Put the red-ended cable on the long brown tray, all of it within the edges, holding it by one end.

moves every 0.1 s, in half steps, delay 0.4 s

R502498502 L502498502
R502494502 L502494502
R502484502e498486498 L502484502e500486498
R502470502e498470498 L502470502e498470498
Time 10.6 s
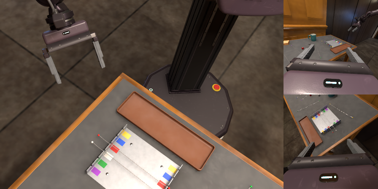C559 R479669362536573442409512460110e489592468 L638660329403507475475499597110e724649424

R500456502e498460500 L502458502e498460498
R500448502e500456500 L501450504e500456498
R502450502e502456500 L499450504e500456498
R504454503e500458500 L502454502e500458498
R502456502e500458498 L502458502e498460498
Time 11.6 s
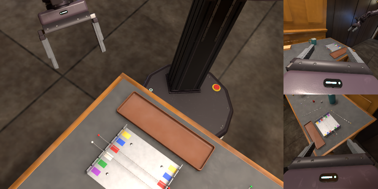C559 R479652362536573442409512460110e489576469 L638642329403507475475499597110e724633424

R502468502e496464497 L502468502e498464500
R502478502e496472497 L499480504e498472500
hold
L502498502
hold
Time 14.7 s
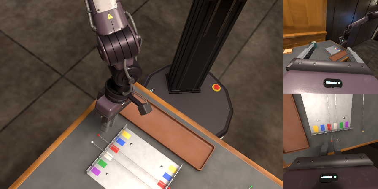C559 R497696337484595474443470423017e475589410 L638630330403507475475499597110e724619424

hold
R502498502
hold
hold
R498508500
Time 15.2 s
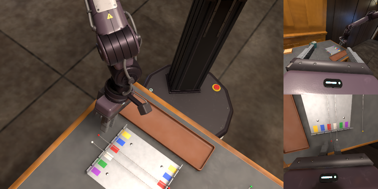C559 R497696337484595474443470423017e475589410 L638630329403507475475499597110e724619424

R497520495
R495532493500498500500
R491536490
R493534491
R495528495
R496522497
R498516498
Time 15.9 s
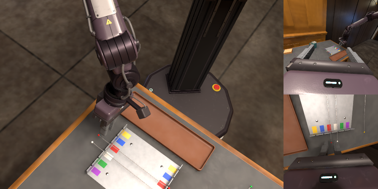C559 R496700336484595474444470423017e476591408 L638630329403507475475499597110e724619424

R500508500
hold
hold
R500498502500500500483
hold
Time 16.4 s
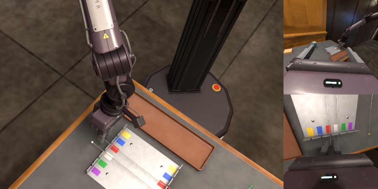C559 R495709334484595474444470423017e477596405 L638630329403507475475499597110e724619424

hold
R502498500
hold
hold
hold
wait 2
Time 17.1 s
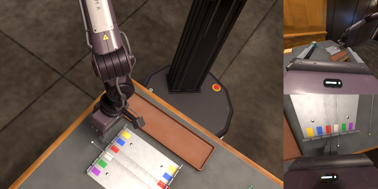C559 R495709333485595474444470423000e477596405 L638630329403507475475499597110e724619424

hold
R504486499
R511470494
R515452492
R518438491
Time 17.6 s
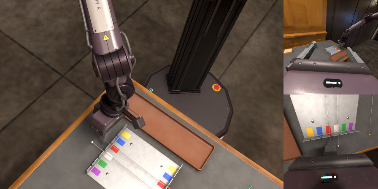C559 R495709333485595474444470423000e477596405 L638630329403507475475499597110e724619424

R518430491
R516426488
R514424490
R511428496502502500500
R506444499
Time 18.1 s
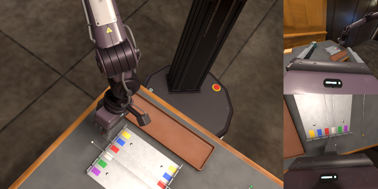C559 R498699331485595474444470423000e477593406 L638630329403507475475499597110e724619424

R504462499
R502480500
hold
hold
R500498502
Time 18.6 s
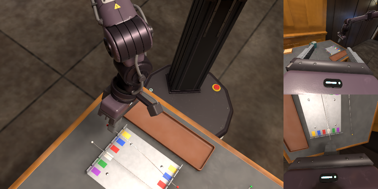C559 R501679329484596475443471423000e476589407 L638630329403507475475499597110e724619424

hold
hold
R501498504
hold
hold
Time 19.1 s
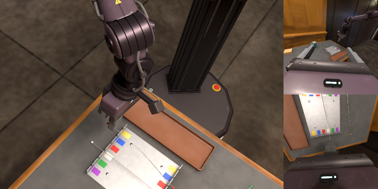C559 R501678329484596475443471423000e476589407 L638630329403507475475499597110e724619424

hold
hold
hold
hold
hold
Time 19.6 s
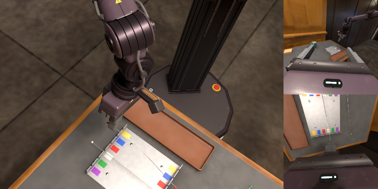C559 R501678329484596475443471423000e476588407 L638630329403507475475499597110e724619424

hold
hold
hold
hold
hold
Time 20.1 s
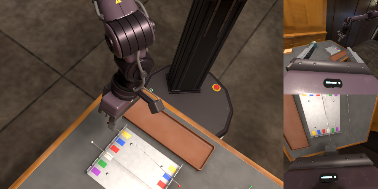C559 R501678329484596475443471423000e476588407 L638630329403507475475499597110e724619424

hold
hold
hold
R510500516
R519500530
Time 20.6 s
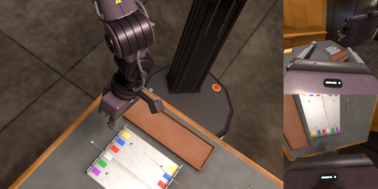C559 R501678329484596475443471423000e476588407 L638630329403507475475499597110e724619424

R533500548
R546500566
R554500576500502500500
R558504579
R554514576500502500500
